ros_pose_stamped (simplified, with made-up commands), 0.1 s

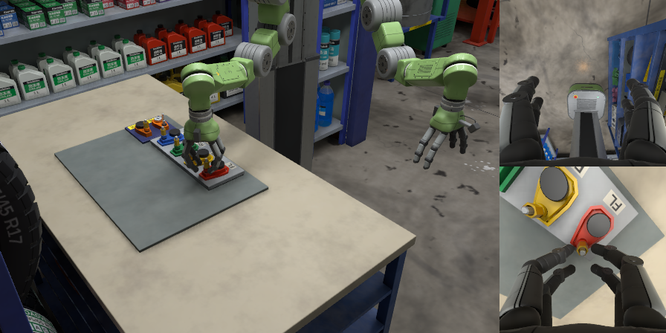R 291 -538 76, 0 0 -100, 66 75 0, 25, tips 18 -20 147, 18 20 146, -18 20 147, -18 -20 146. L 601 57 76, 0 0 -100, 0 -100 0, 126, tips 18 74 147, 18 -74 147, -18 -74 147, -18 74 147. Base. Camera 1335 -1005 826, -72 42 -55, 51 86 -1
right_pose: {position: {x: 0.2910, y: -0.5383, z: 0.0756}, orientation: {x: 0.353, y: 0.936, z: 0.001, w: 0.001}}
right_gripper: {position: 0.0247}
right_thumb: {thumb_x: 0.0180, thumb_y: -0.0204, thumb_z: 0.1469}
right_index: {index_x: 0.0184, index_y: 0.0204, index_z: 0.1464}
right_middle: {middle_x: -0.0184, middle_y: 0.0204, middle_z: 0.1465}
right_ring: {ring_x: -0.0184, ring_y: -0.0201, ring_z: 0.1461}
left_pose: {position: {x: 0.6009, y: 0.0570, z: 0.0762}, orientation: {x: -1.000, y: 0.000, z: 0.001, w: 0.001}}
left_gripper: {position: 0.1261}
left_thumb: {thumb_x: 0.0184, thumb_y: 0.0740, thumb_z: 0.1466}
left_index: {index_x: 0.0184, index_y: -0.0741, index_z: 0.1465}
left_middle: {middle_x: -0.0184, middle_y: -0.0741, middle_z: 0.1465}
left_ring: {ring_x: -0.0184, ring_y: 0.0741, ring_z: 0.1465}
base: {forward: 0.0000, left: 0.0000, turn_left: 0.000}

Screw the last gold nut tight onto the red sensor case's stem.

right_pose: {position: {x: 0.2955, y: -0.5300, z: 0.0756}, orientation: {x: 0.108, y: 0.994, z: -0.002, w: 0.000}}
right_gripper: {position: 0.0253}
right_index: {index_x: 0.0184, index_y: 0.0205, index_z: 0.1463}
right_middle: {middle_x: -0.0184, middle_y: 0.0205, middle_z: 0.1465}
right_ring: {ring_x: -0.0184, ring_y: -0.0194, ring_z: 0.1463}
left_pose: {position: {x: 0.6010, y: 0.0571, z: 0.0761}, orientation: {x: -1.000, y: 0.000, z: 0.000, w: 0.000}}
base: {forward: 0.0000, left: 0.0001, turn_left: 0.000}
